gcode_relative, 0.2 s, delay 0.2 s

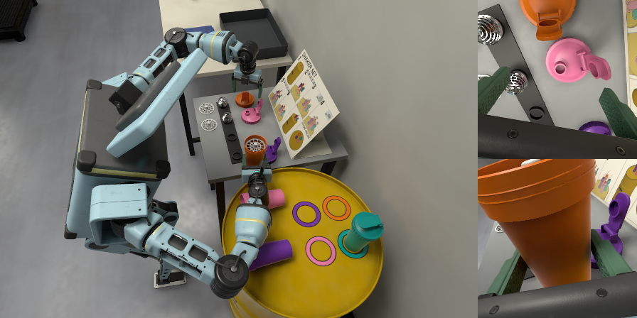R 512 -1 107, 17 96 -21, 98 -18 0, 71. L 561 339 150, 1 0 -100, 86 -51 1, 110. Base. Camera 289 -697 1078, 13 58 -80, 98 -21 1

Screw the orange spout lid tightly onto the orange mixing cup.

T1 G91 G1 X0.0 Y0.0 Z0.0 A0.0 B0.0 C0.0 S61.2
T2 G91 G1 X4.0 Y32.3 Z-31.2 A-0.1 B-0.3 C5.8 S110.0
